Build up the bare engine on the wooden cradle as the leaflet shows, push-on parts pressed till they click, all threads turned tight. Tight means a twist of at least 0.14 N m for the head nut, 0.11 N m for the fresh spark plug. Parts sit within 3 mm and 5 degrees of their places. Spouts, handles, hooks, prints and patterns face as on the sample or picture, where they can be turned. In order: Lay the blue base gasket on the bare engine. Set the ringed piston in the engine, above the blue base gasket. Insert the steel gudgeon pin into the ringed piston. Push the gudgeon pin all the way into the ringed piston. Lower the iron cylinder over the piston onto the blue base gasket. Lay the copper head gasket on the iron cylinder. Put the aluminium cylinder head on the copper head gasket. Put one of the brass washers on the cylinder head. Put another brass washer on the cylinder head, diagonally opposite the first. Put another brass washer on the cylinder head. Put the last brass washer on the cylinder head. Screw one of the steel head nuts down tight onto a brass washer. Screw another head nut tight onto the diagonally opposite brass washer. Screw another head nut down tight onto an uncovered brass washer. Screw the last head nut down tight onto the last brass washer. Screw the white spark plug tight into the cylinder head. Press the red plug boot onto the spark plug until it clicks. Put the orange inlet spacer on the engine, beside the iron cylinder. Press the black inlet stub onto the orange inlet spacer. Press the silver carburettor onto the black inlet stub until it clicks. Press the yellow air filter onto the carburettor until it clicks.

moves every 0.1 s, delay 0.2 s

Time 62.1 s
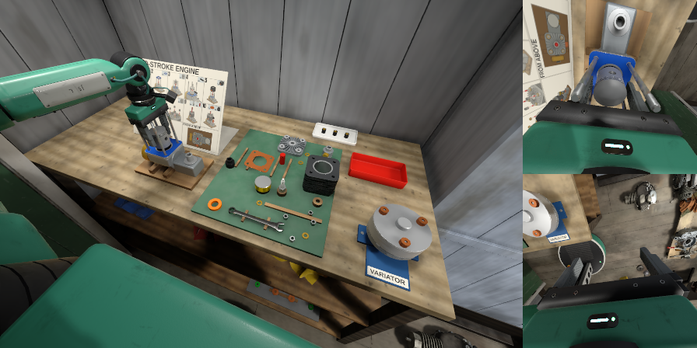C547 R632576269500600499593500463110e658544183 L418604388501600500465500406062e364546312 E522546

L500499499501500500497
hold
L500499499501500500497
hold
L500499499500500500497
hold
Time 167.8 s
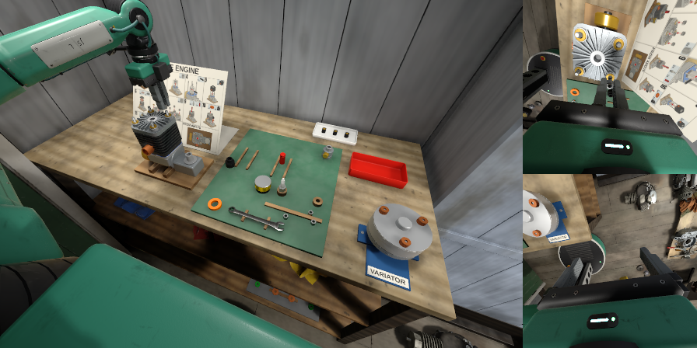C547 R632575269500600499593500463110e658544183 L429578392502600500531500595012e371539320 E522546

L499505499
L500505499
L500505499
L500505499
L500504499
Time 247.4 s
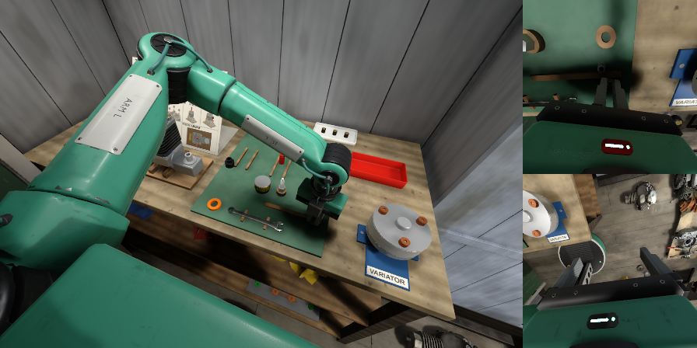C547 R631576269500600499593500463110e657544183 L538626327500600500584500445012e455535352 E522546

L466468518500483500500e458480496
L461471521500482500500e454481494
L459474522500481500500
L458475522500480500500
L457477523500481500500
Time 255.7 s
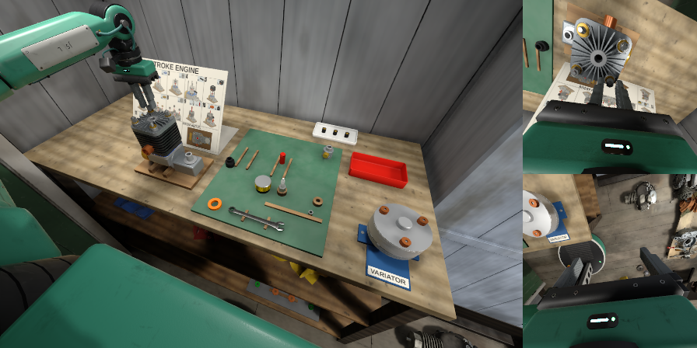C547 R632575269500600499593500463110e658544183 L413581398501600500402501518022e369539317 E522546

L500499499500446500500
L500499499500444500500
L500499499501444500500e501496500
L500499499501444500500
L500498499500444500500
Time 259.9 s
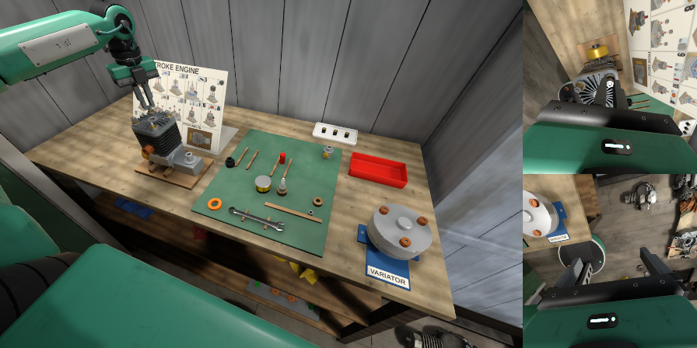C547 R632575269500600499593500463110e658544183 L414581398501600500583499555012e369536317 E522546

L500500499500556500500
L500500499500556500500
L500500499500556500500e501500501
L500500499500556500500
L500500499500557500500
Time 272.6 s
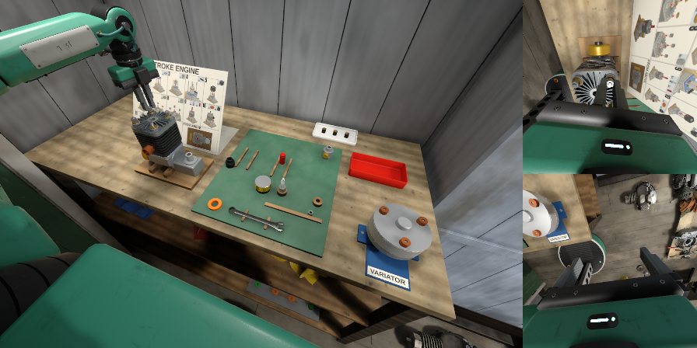C547 R632576269500600499593500463110e658544183 L414582398501600500571499571012e369537317 E522546

L500499500500556500500e502499502
L500499500500556500500
L500499500500556500500
L500499500500556500500e501500501
L500499500500556500500
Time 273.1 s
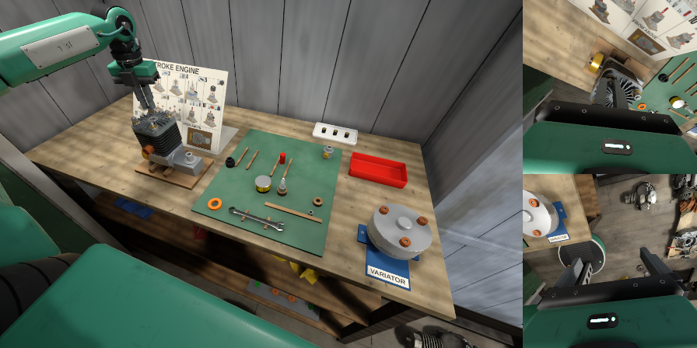C547 R632575269500600499593500463110e658544183 L414582398501600500599499488012e369537317 E522546

L500499500501557499500
L500499500500557499500e501500501
L501499500500556500500
L501499500501556500500
L501499499501556500500
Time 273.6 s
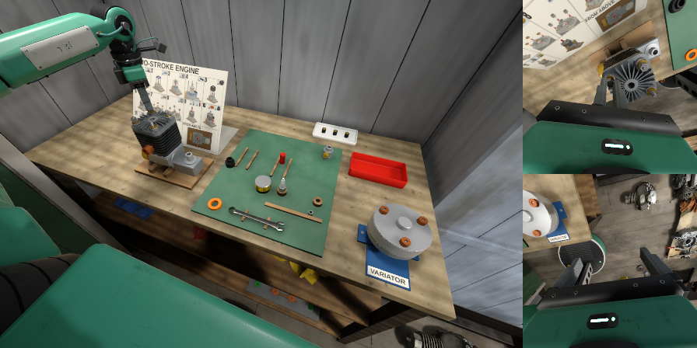C547 R632575269500600499593500463110e658544183 L413582398501600500534500406012e369538317 E522546

L501499499500556500500e501499501
L501499499500556500500
L501499499500556500500
L501499499500556500500e501500501
L501499499500557500500
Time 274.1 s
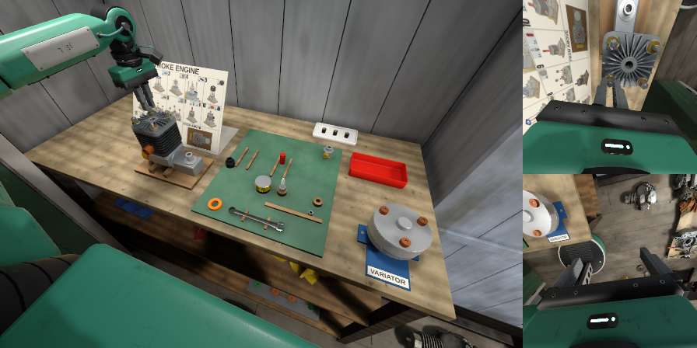C547 R632575269500600499593500463110e658544183 L413582398501600500439501421012e369539317 E522546

L501499499500557500500
L501499499500556500500
L500499499500552500510e501499501
L500499499500534500500
hold
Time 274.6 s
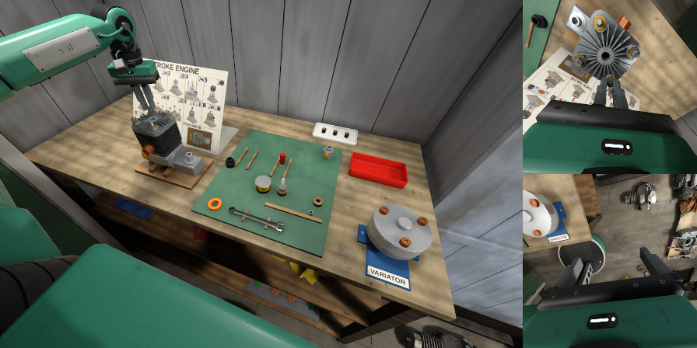C547 R632576269500600499593500463110e658544183 L414582398501600500400501508022e369539317 E522546

L500499499500502500500
L500499499500496500500
L500499499500478500500
L500499498500457500500
L500499498500446500500e501497500
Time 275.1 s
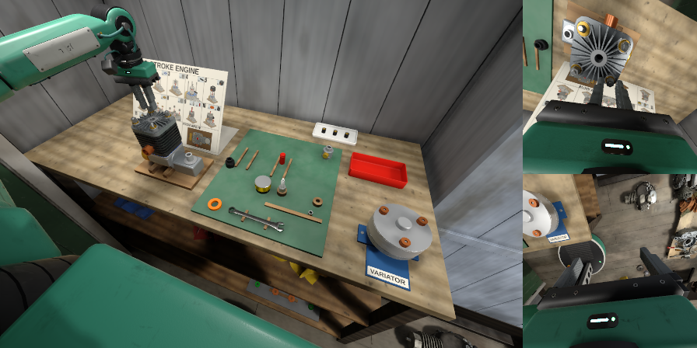C547 R632576269500600499593500463110e658544183 L414582398501600500400501508022e369539317 E522546

L499500499500444500500
L500499499500444500500
L500499499500444500500
L500499499500444500500e501497500
L500499499501444500500
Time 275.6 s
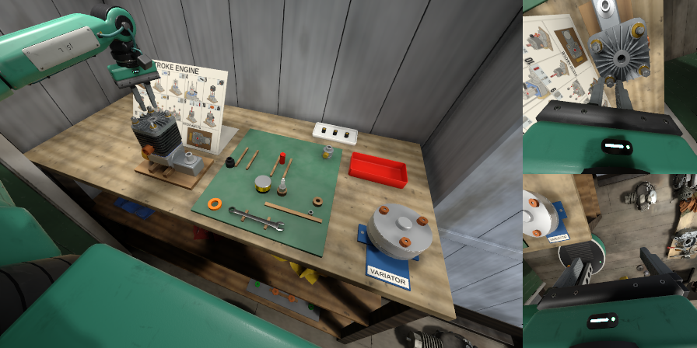C547 R632575269500600499593500463110e658544183 L414582398501600500438500421022e369539317 E522546

L500498499501444500500
L500499499500444500500e501498500
L500499499500443499500
L500499499500443500500
L499499499500444500500e501496500
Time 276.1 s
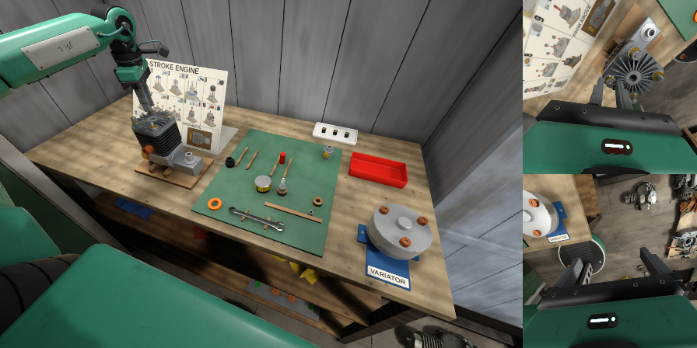C547 R632575269500600499593500463110e658544183 L414582398501600500534500406022e369538317 E522546

L499499499500444500500
L500498499501444500500
L500499498500444500500
L500499499500444500500e501497500
L500499499500444500500
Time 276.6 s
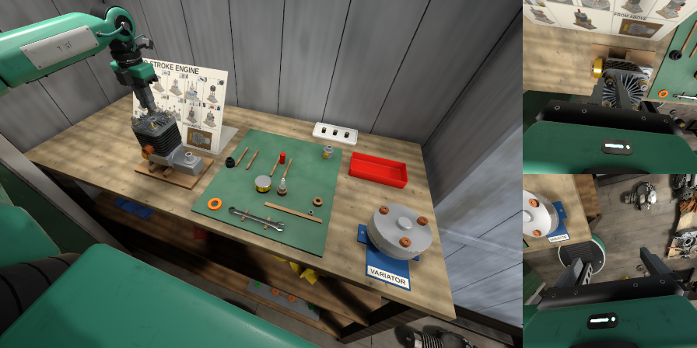C547 R632575269500600499593500463110e658544183 L414582398501600501595499469022e369537317 E522546

L500499499500444500500
L500500498500444500500
L499499499500444500500e502496501
L500498499500444500500
L500498499500444500500
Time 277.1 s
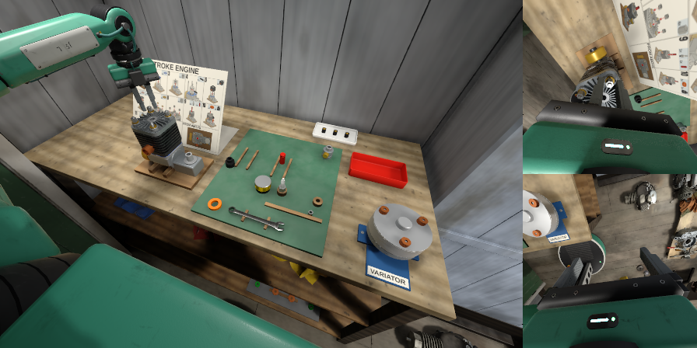C547 R632575269500600499593500463110e658544183 L414582398501600500571499571022e369536316 E522546

L500499499500444500500e501497500
L499499499500443500500
L500499499500447500500
L500500499500466500500
hold
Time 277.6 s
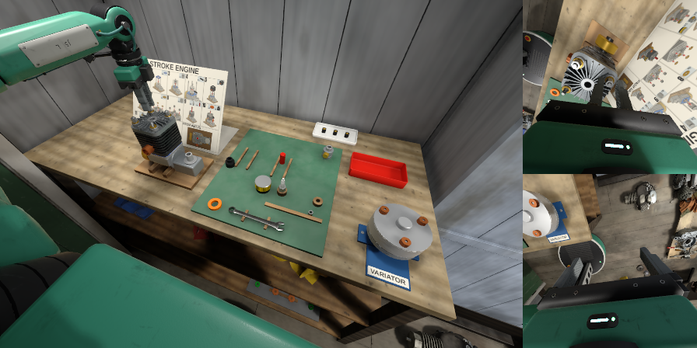C547 R632575269500600499593500463110e658544183 L414582398501600500488500599022e369535316 E522546

L500499499500498500500
L500499498500500500478
hold
hold
hold
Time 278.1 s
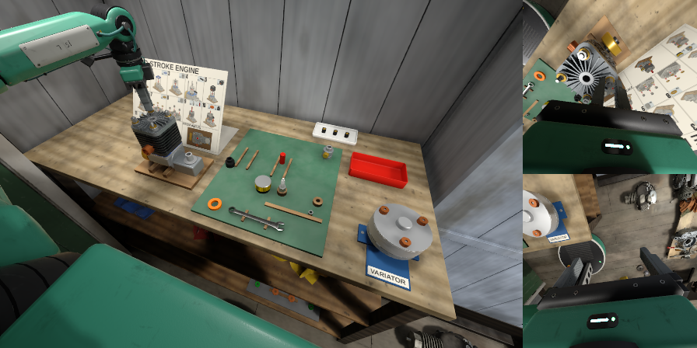C547 R632575269500600499593500463110e658544183 L414582398501600500468500595013e369536317 E522546

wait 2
L500499499500522500500
L500499499500545500500e501497500
L500499499500555500500
L500499499500556500500
L500499499500556500500
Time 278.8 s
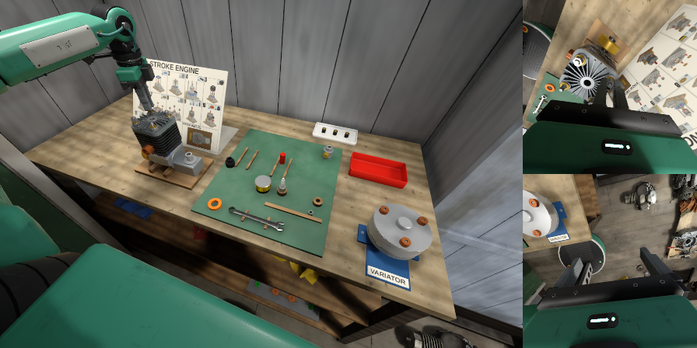C547 R632575269500600499593500463110e658544183 L414582398501600500498500600012e369536317 E522546

L500499499500556500500
L500499499500556500500e501499501
L500499500500556500500
L500499500500556500500
L500499500500556500500
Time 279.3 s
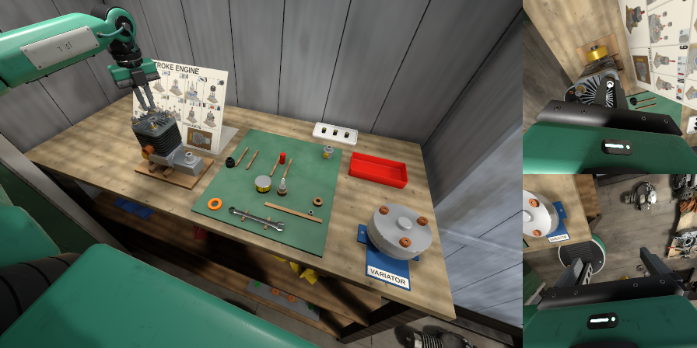C547 R632575269500600499593500463110e658544183 L414582398501600500583499556012e369537317 E522546

L500499500500556500500e501500501
L500499500500556500500
L500499500500556500500
L500499500500556500500e501500501
L500499500500556500500
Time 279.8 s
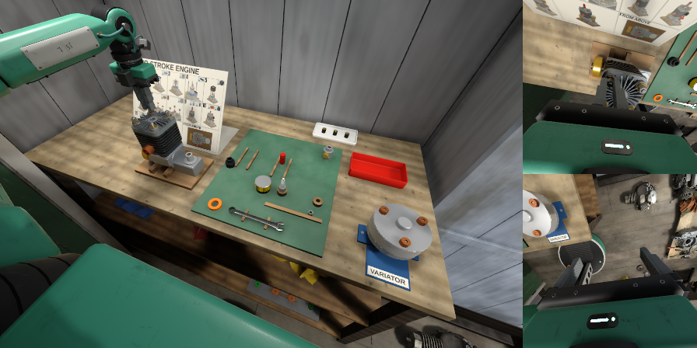C547 R632576269500600499593500463110e658544183 L414582398501600500587500451012e369538317 E522546

L501499500500556500500
L501499500500556500500e501501501
L501499499500556499500
L501499499500556499500
L501499499500556500500e501500501
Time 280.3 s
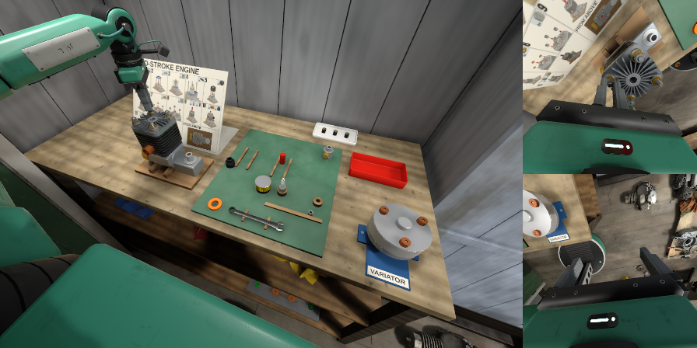C547 R632576269500600499593500463110e658544183 L413582398500600500515500401012e369538317 E522546

L501499499500557500500
L501499499500555500500
L501499499500545500500e501499501
L501499499500535500500
L501499499500531500500
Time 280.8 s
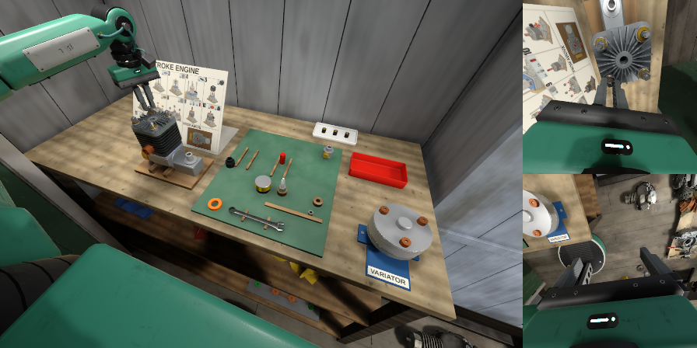C547 R632575269500600499593500463110e658544183 L413582398501600500425501434012e369539317 E522546

L501499499500530500500
L500499499500529499500
L500499499500527499500
L500499499500518500500
hold
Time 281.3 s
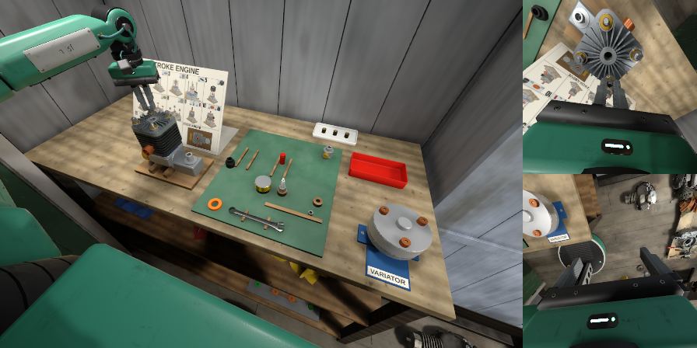C547 R632576269500600499593500463110e658544183 L413583398501600500400501490012e369540317 E522546

hold
hold
L500499499500501500510
hold
hold
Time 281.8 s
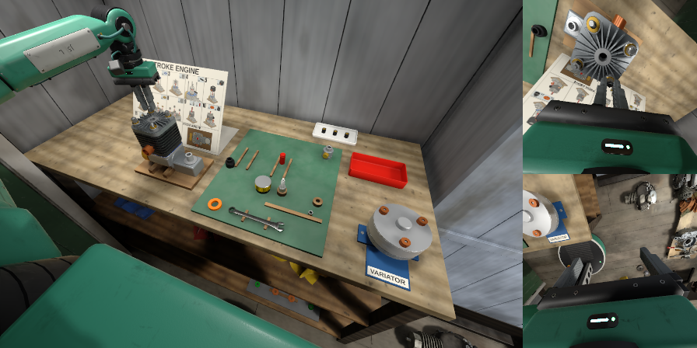C547 R632576269500600499593500463110e658544183 L413583398501600500400501501013e369540317 E522546

hold
L500499499501487500500e501496500
L500499499500465500500
L500499498500449500500
L500499499500443500500
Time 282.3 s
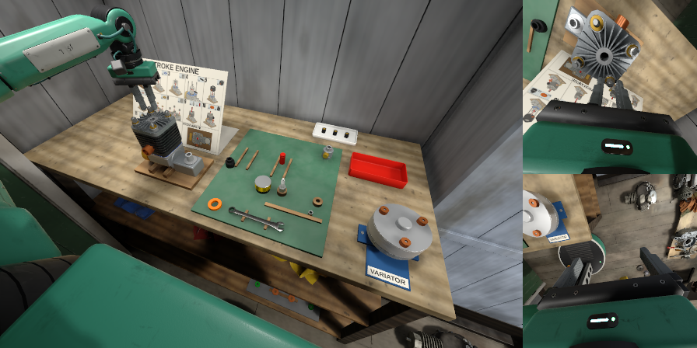C547 R632576269500600499593500463110e658544183 L414583398501600501401501488022e369539317 E522546

L500499499500442500500e501497500
L500499499500442500500
L500499499500442500500
L500499499500442500500e501498500
L500499499501454500500
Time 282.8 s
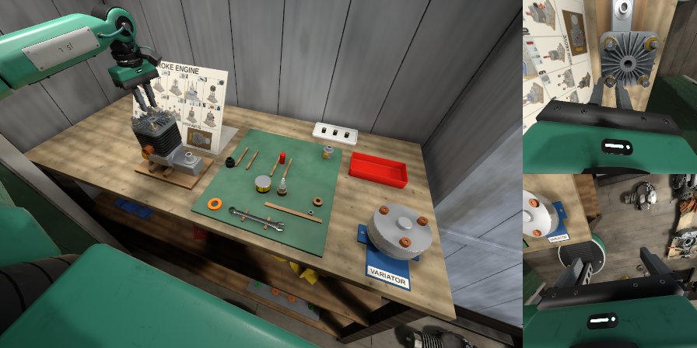C547 R632575269500600499593500463110e658544183 L414582398501600500467500406022e369539317 E522546

L500498499501476500500
hold
hold
hold
L500491498
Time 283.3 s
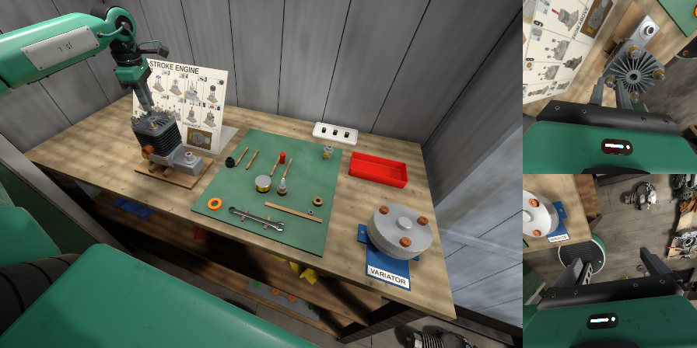C547 R632575269500600499593500463110e658544183 L414582398501600500509500400022e369538317 E522546

L502482497500500500500
L514479491500496500500
L529483484500493500500
L542491478500491500500e506490504
L547498474500490500500e508490506
L549504473500490500500e510490508
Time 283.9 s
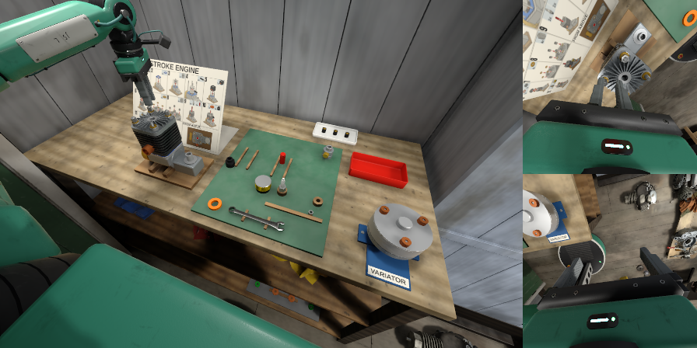C547 R632575269500600499593500463110e658544183 L422575394501600501515501401022e371535318 E522546

L549508474500490499500
L549509474500490499500
L549511474500490500500
L549511474500490500500e519489515
L548512474499489499500e522488516
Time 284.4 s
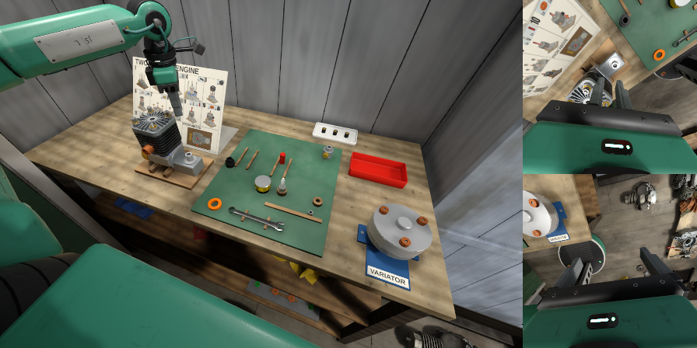C547 R632575269500600499593500463110e658544183 L447578381500600501533501406022e376531323 E522546

L548513475500489499500e524488517
L548514475500490499500e527489518
L547514475500490499500e531489519
L547515475500490500500e533489519
L547516475500490500500e537490520
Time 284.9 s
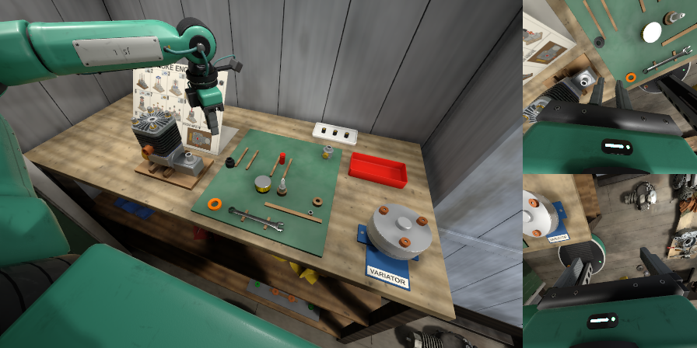C547 R632576269500600499593500463110e658544183 L470585370500600501548500412022e386526330 E522546

L547517475500490499500e540491519
L546518475500490499500
L546518476500490499500
L546519476500490499500
L545520476500489499500
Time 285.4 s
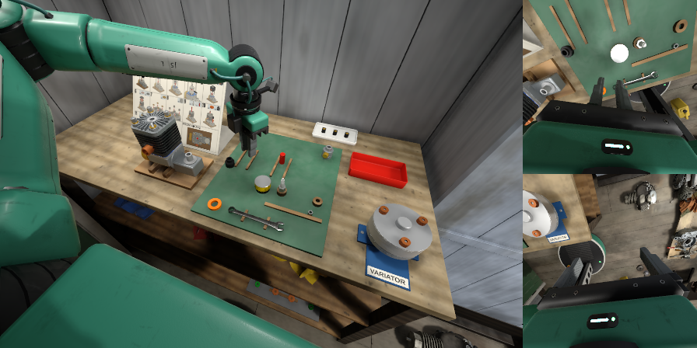C547 R632575269500600499593500463110e657544183 L497595356500600500565500424022e410520341 E522546

L544522476500489500500e552499513
L544523477500490500500e554500511
L543525477500490499500e553504509
L541527478500490499500
L537529481500490499500
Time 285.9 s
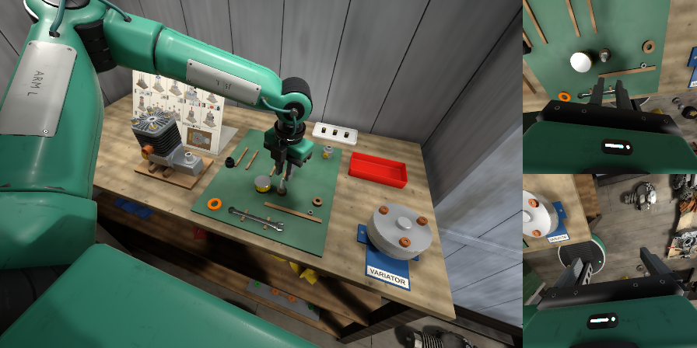C547 R632576269500600499593500463110e657544183 L521606344500600500578500437022e437520348 E522546

L532530483500491499500
L521527489500493499500
L511522494500495499500
L503512497
L500504499
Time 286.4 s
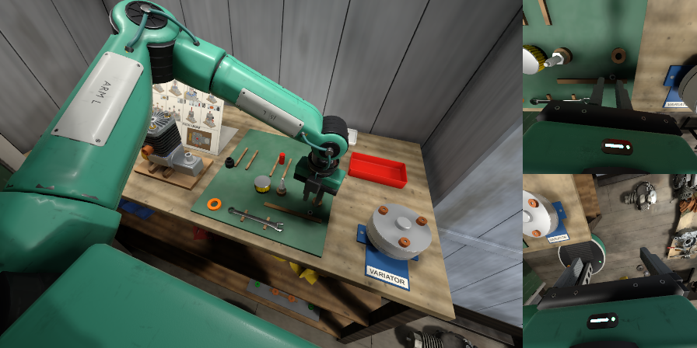C547 R631576269500600499593500463110e657544183 L537621337500600500587500450022e455527350 E522546

hold
hold
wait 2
L497499500
hold
hold
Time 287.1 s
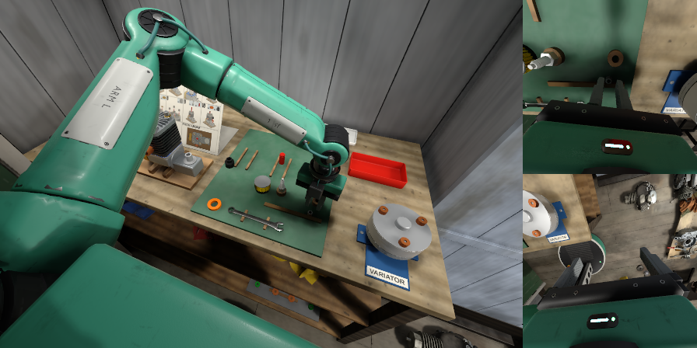C547 R631576269500600499593500463110e657544183 L538624336501600500587499452022e456528350 E522546

hold
L498501498500502500500
L497503497500504500500
L496505496500505500500
L497506495500506500500
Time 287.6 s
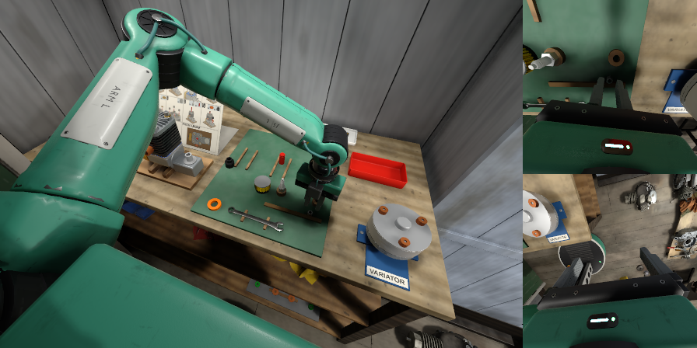C547 R631576269500600499593500463110e657544183 L538624336501600500586499449022e455529351 E522546

L498508496
L499509499
L499509500
L499508500
Le505500499
